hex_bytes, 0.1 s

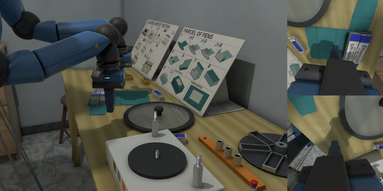R -109 339 776, 0 100 0, 100 0 -5, 0. L -96 337 1014, 1 100 1, -100 1 6, 0. Base. Camera 413, 0 36 93, 100 1 0

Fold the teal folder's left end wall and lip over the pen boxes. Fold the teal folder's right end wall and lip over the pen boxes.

800800800800800800FFF800800800800800800FFA84490283C
